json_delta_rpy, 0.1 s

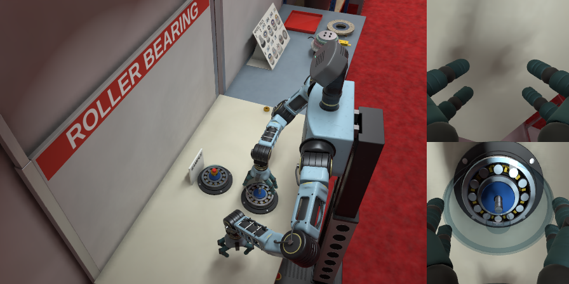R 277 40 108, 0 -1 -100, -99 16 0, 112, tips 19 -68 130, 19 69 129, -19 69 129, -19 -68 130. L 318 368 82, 0 0 -100, -93 -37 0, 59, tips 19 38 120, 19 -38 120, -19 -38 120, -19 38 120. Base. Camera 146 1085 1499, 21 -66 -72, -97 -25 -5

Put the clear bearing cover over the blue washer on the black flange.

{"right": {"grip": 0.95}, "left": {"grip": 0.54}}
